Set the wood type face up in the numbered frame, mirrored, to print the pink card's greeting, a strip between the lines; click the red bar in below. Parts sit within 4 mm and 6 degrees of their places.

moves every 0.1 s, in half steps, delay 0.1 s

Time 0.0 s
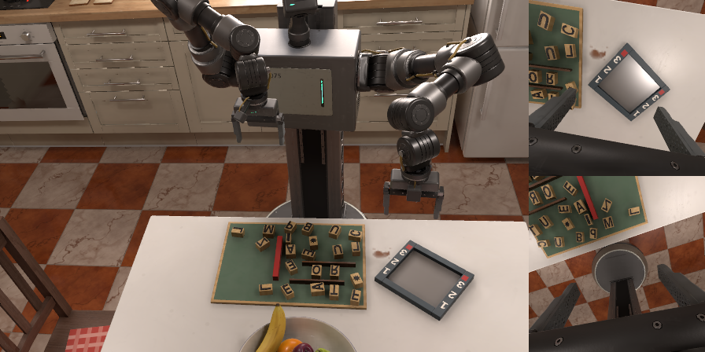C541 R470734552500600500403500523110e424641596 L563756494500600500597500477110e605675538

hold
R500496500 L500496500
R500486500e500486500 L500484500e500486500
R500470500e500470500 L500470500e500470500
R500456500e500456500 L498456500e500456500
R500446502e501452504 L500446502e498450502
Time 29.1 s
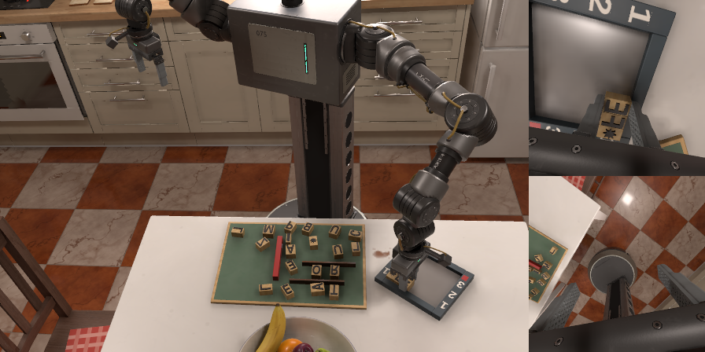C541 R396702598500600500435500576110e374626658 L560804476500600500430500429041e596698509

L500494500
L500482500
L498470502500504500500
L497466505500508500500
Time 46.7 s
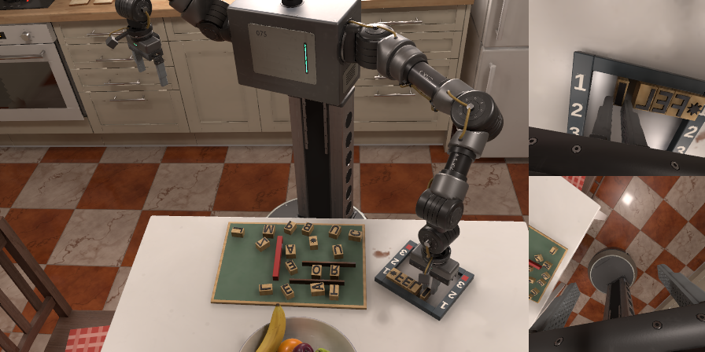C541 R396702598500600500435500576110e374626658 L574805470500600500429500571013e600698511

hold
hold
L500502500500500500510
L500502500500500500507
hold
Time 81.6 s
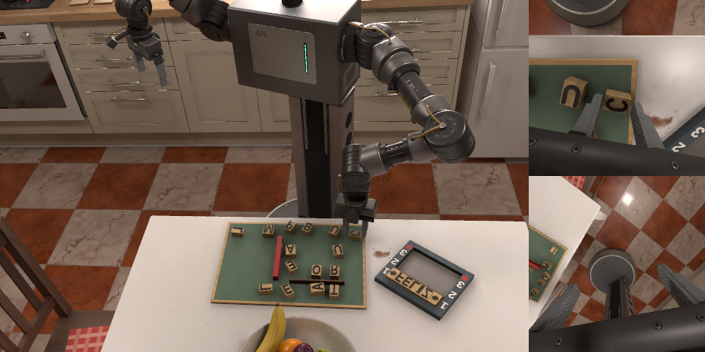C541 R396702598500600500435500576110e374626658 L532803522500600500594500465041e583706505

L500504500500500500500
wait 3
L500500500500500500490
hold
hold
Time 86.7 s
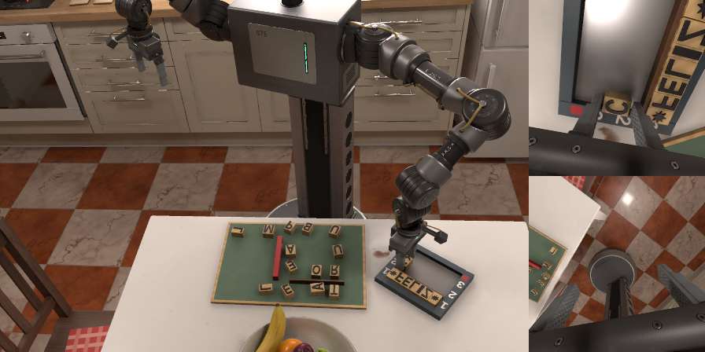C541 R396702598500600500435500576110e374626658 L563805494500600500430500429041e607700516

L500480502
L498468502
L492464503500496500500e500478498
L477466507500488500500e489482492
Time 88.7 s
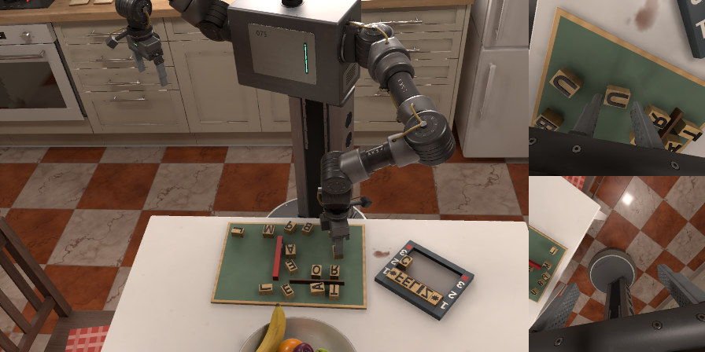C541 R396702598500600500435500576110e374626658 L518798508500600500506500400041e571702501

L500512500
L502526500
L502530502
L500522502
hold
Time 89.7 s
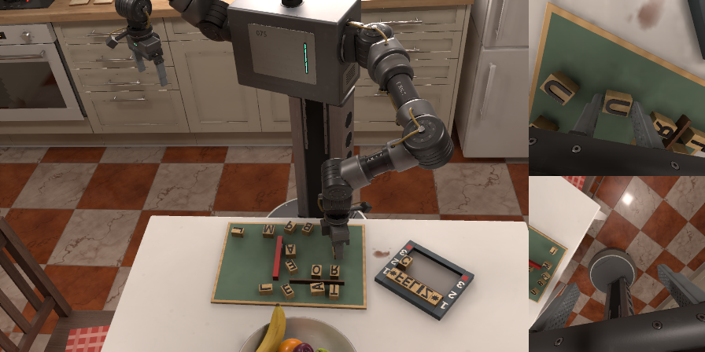C541 R396702598500600500435500576110e374626658 L518804508500600500506500400041e571706502

hold
hold
L500494500
L500486500500500500494
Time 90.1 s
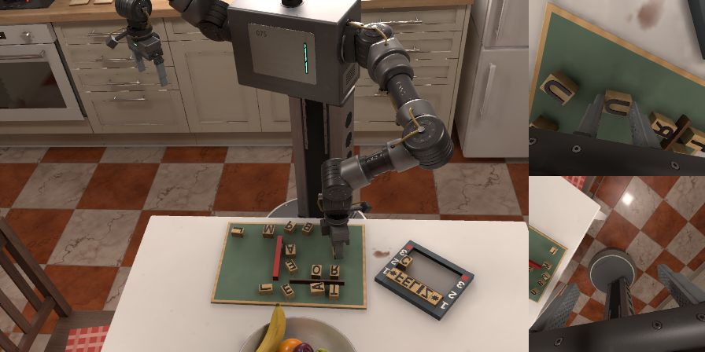C541 R396702598500600500435500576110e374626658 L518803508500600500506500400035e571705502

L500474500
L500466500
L504462497500502500500e504468497
L512464496500506500500e508468499
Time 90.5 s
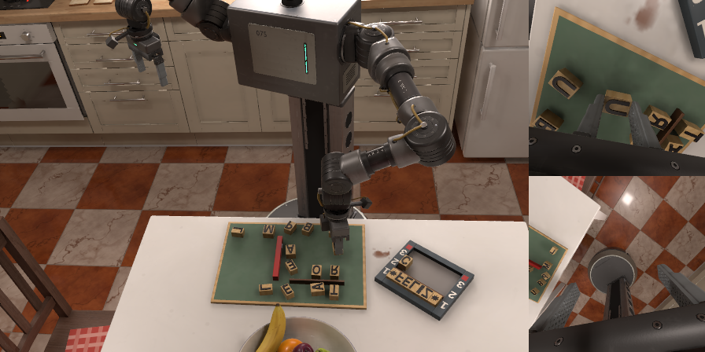C541 R396702598500600500435500576110e374626658 L518797508500600500506500400035e572701501

L525468492500512500500e529474504
L544476485500522500500
L567484476502532500500
L590492467502542500500
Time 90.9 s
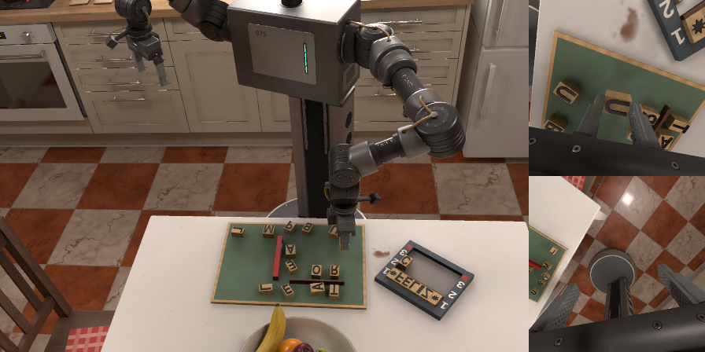C541 R396702598500600500435500576110e374626658 L526792505500600500491500400035e581697503

L605496460500550500500
L617500457498556500500
L619504456498556498500e589490544
L617510457500556498500e577492543
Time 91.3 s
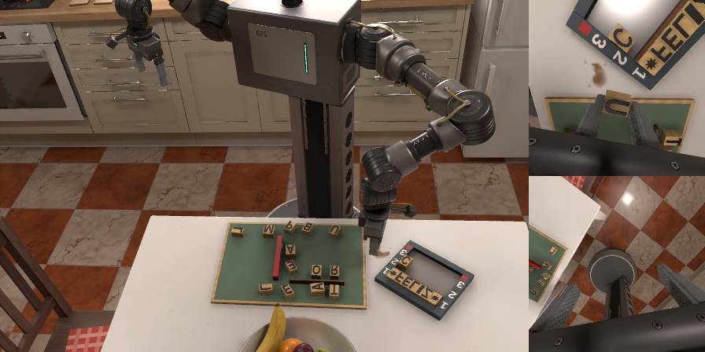C541 R396702598500600500435500576110e374626658 L548792497500600500456500410035e600695511

L600514463500550500500e560494536
L581518472500540500500e545502530
L558518479498528500500
L536516487498518500500
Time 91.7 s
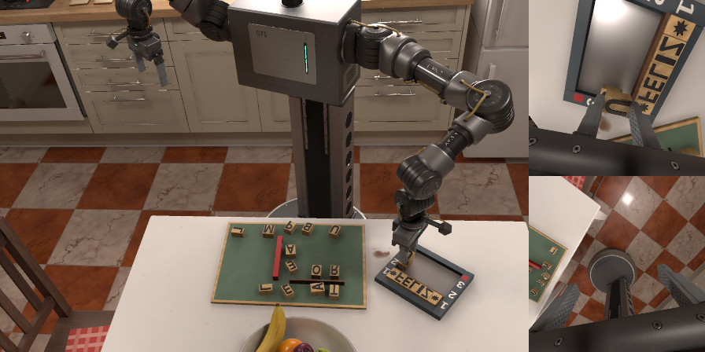C541 R396702598500600500435500576110e374626658 L565795490500600500433500426035e610695517

L519514493
L508506497500504498500
hold
hold
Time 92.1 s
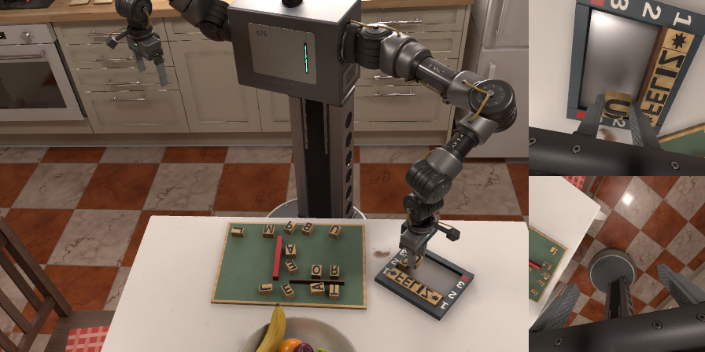C541 R396702598500600500435500576110e374626658 L568797489500600500429500429035e611696518

hold
L498512502
L498524502
L498530502500498500500
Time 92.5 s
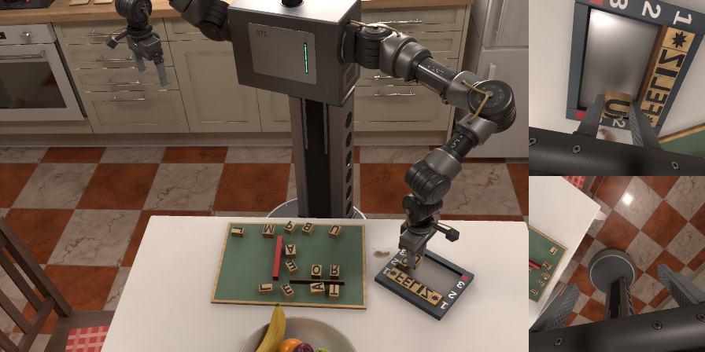C541 R396702598500600500435500576110e374626658 L568799489500600500429500429035e610697517

L498526502
L498522500
L498516502
L496510503
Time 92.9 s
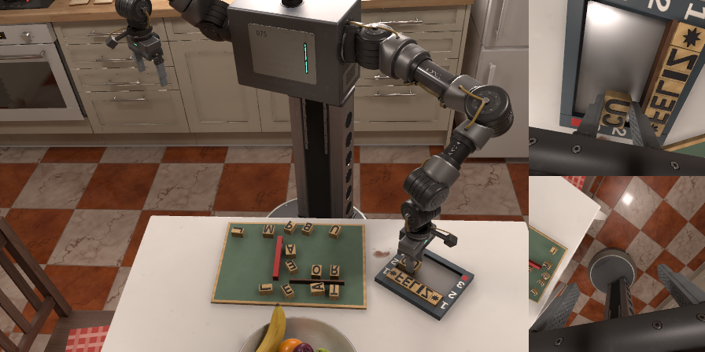C541 R396702598500600500435500576110e374626658 L568804490501600500430500429035e609699516

hold
L498502502
hold
hold
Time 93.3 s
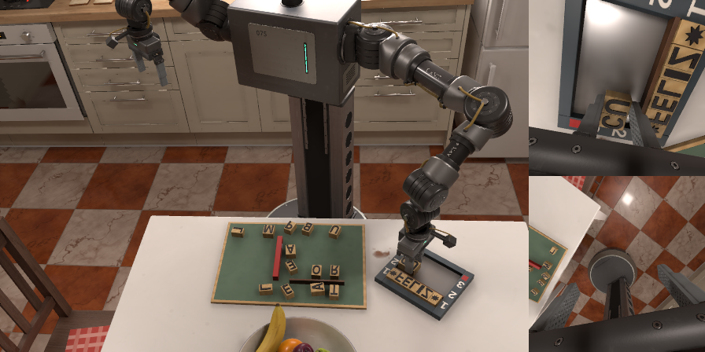C541 R396702598500600500435500576110e374625658 L567804490500600500430500429035e609699516

L500500500
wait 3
L500500500500500500510
L500500500500500500506
hold
hold
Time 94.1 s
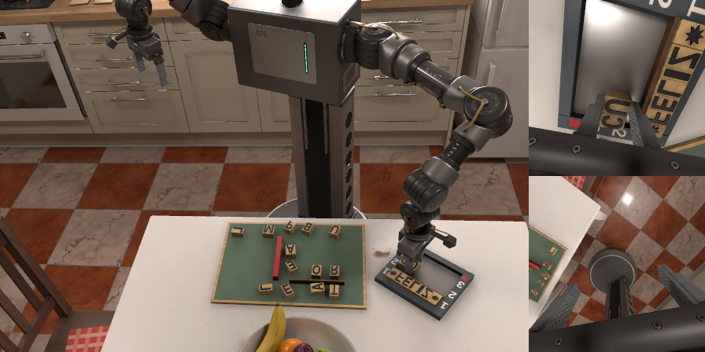C541 R396702598500600500435500576110e374626658 L567804490500600500430500429043e609699516

L500496500
L500484502
L496474503
L491468505
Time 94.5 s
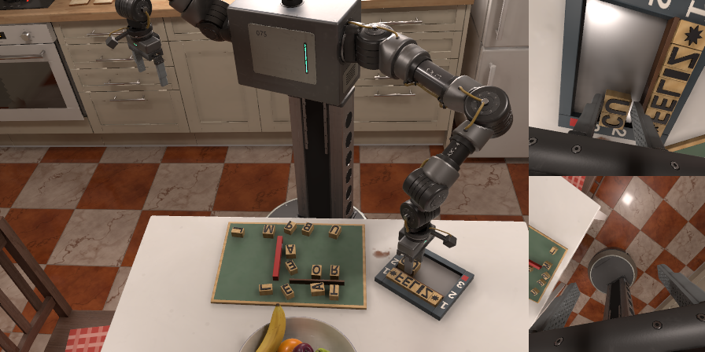C541 R396702598500600500435500576110e374625658 L567803490500600500430500429041e609698517

L479470509500496500500
L460478518500494500500
L439486525500490500500
L416488536502486500500
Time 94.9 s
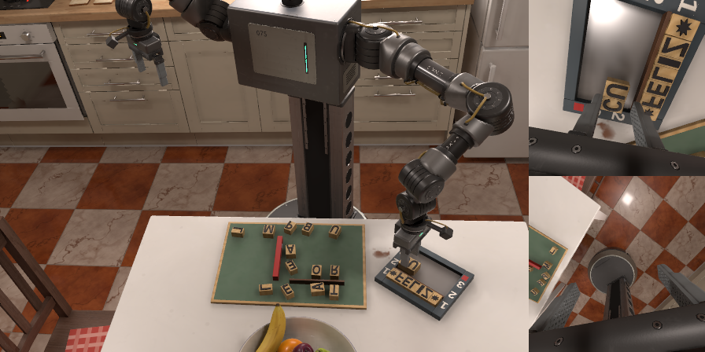C541 R396702598500600500435500576110e374625658 L562797492500600500432500427041e607697515

L399488543500482500500e431498460
L386490549500482500500
L378492552500480500500
L377494554502480500500
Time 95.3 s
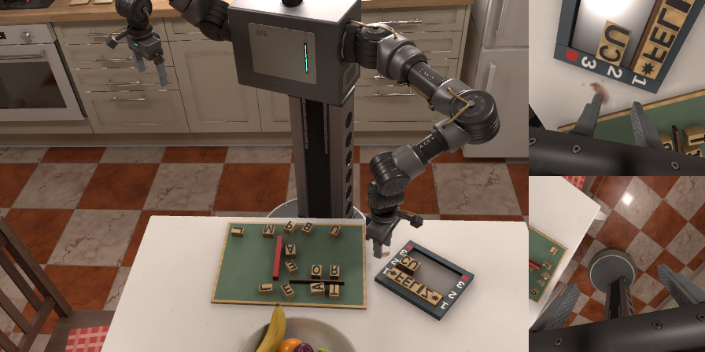C541 R396702598500600500435500576110e374625658 L541795501500600500441500419041e591697507

L376494552500480500500
L376496552500478502500e376508470
L379498554500478502500e370508479
L379500554500480500500e366506485
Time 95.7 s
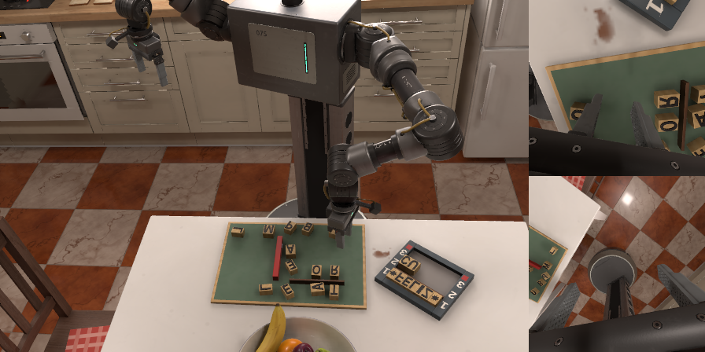C541 R396702598500600500435500576110e374625658 L516794512500600500454500411041e566699500

L377504554502480500500e358506497
L377506554502480500500e354496507
L380504552500480500500e365496516
L388508551500480500500e376510524
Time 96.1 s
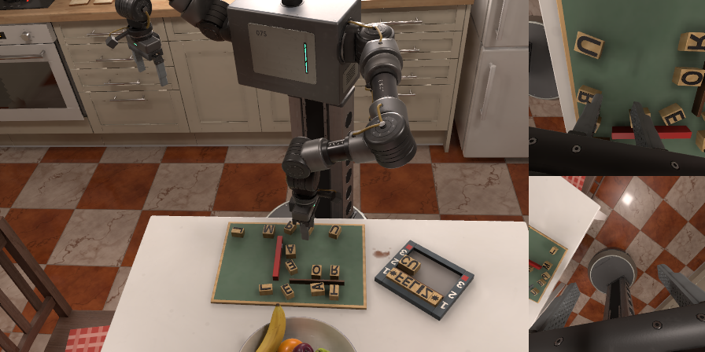C541 R396702598500600500435500576110e374625658 L492795523501600500467501406041e537699501

L401510543500482502500e399516527
L418510534500486502500
L439510527500490502500
L460510518
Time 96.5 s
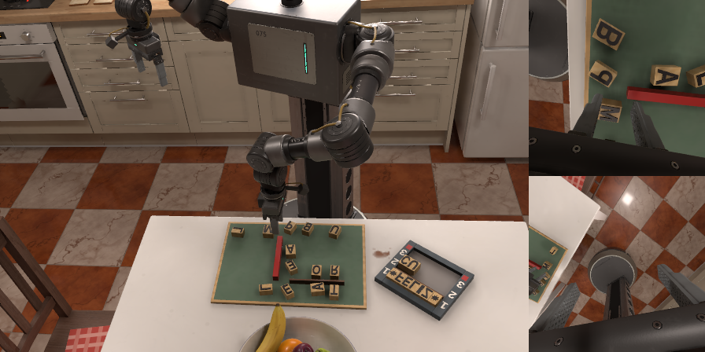C541 R396702598500600500435500576110e374626658 L473797531501600501478501402041e520702507

L479508509498496500500
L492504503
L498500500500500500500
hold
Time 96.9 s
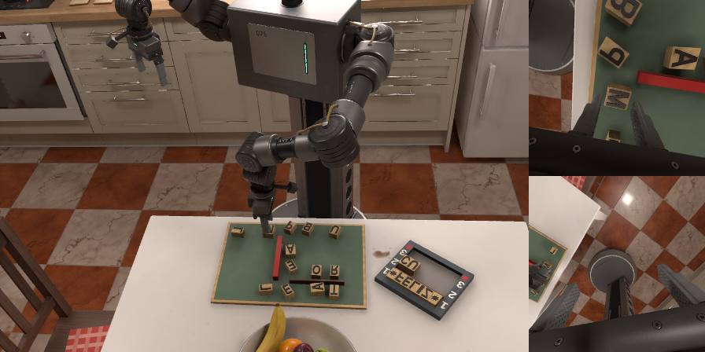C541 R396702598500600500435500576110e374626658 L469798533500600500480500402041e517704508

hold
L502514500
L502528498
L502530500
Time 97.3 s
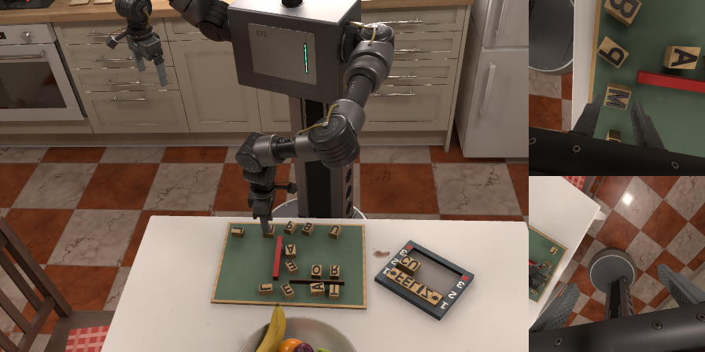C541 R396702598500600500435500576110e374626658 L469800533500600500480500402041e517706508

L500520500
L500510500
hold
hold
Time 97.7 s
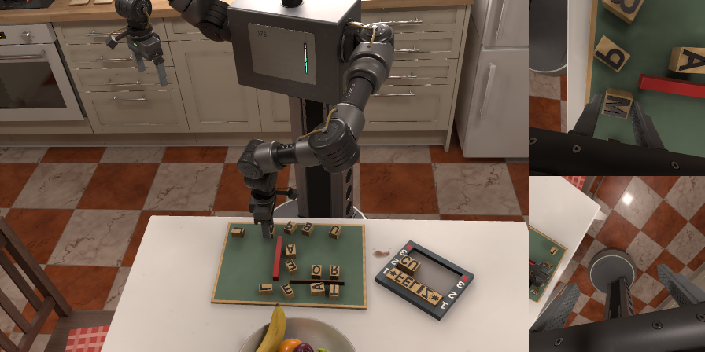C541 R396702598500600500435500576110e374626658 L469804533500600500480500402041e517708509

L502500500500500500490
hold
hold
hold
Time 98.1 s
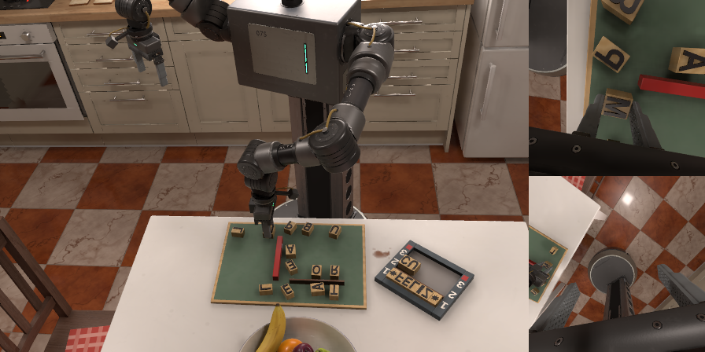C541 R396702598500600500435500576110e374626658 L469804533500600500480500402035e517708508

L500498500
L500490500500500500493
L500478500500500500504
L500468500
L500466500
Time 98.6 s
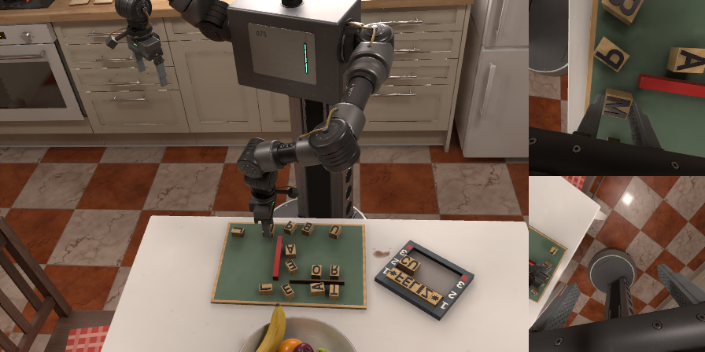C541 R396702598500600500435500576110e374626658 L469801533500600500480500402035e518705508

L506466499500502500500
L517468493
L536476483500506500500
L557486474500508500500e559482477
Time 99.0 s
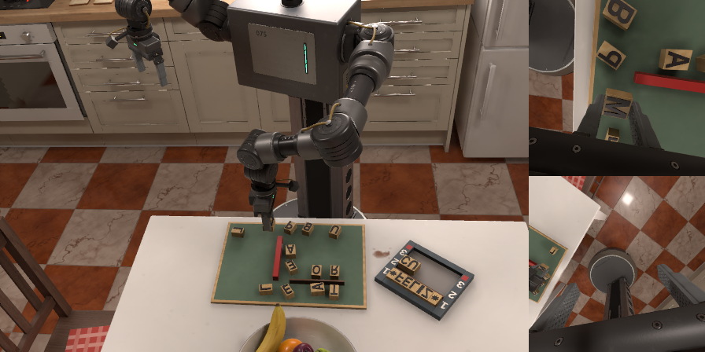C541 R396702598500600500435500576110e374626658 L471794532500600500479500402035e521701506

L583490462500514500500e581482474
L602492453500516500500e603482473
L617494446500518500500e624484476
L627496443502520500500e637482482
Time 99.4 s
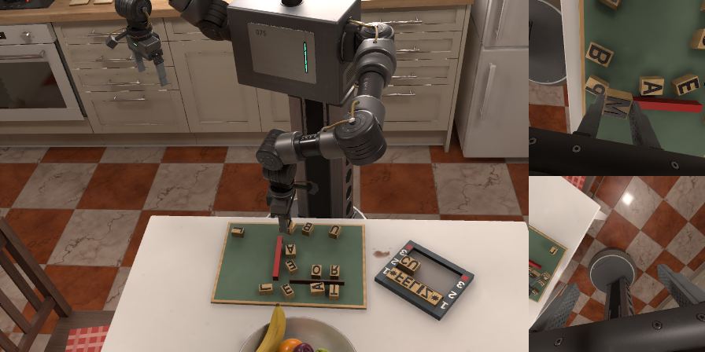C541 R396702598500600500435500576110e374625658 L488792524500600500469500405035e541697500

L629494441500520500500
L631498440500520498500
L629498441500520500500
L631502440500520500500
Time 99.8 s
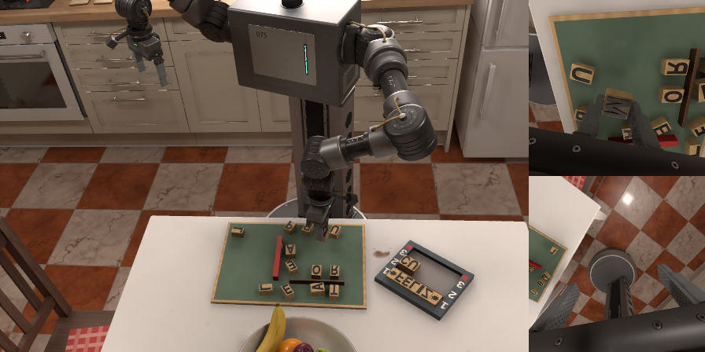C541 R396702598500600500435500576110e374626658 L514792512500600500456500410035e570695501

L629504441500520500500e628488534
L630506438500520498500
L630508438500522498500
L629510441500522498500
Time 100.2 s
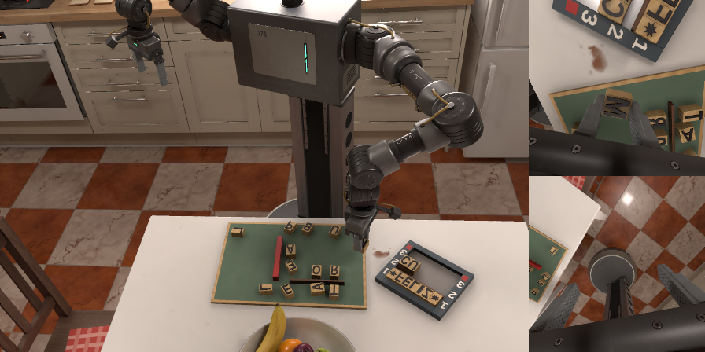C541 R396702598500600500435500576110e374626658 L540793500500600501444501417035e595693508

L621510444498520500500
L614512449498518500500e566498539
L595514458500514500500
L574512467500512500500
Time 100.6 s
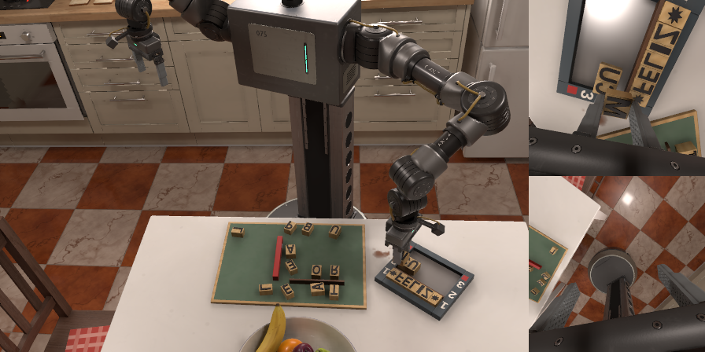C541 R396702598500600500435500576110e374626658 L564795489500600500433500425035e609693516

L547510477500508498500
L527508488
L511506494
hold
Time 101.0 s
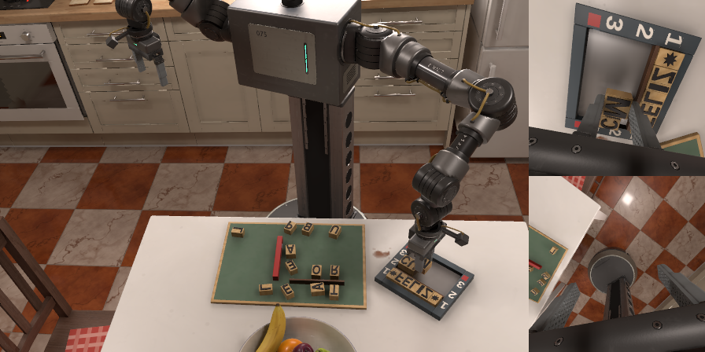C541 R396702598500600500435500576110e374626658 L573797485501600501430501429035e611694518

hold
L498498500
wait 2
L500512500
L500522500500502500500
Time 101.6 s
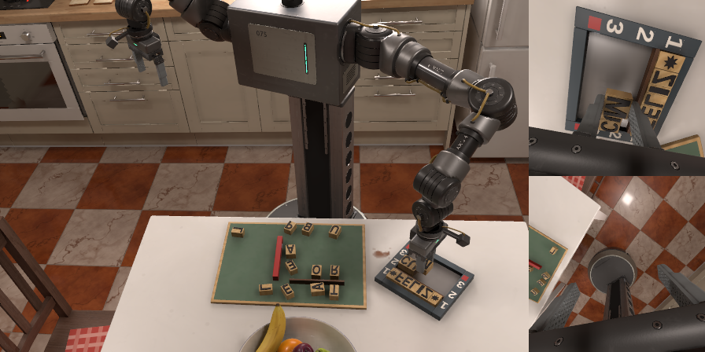C541 R396702598500600500435500576110e374626658 L573797484501600500430501428035e611695517

L500530500
L498526500
L498522502
L496516503
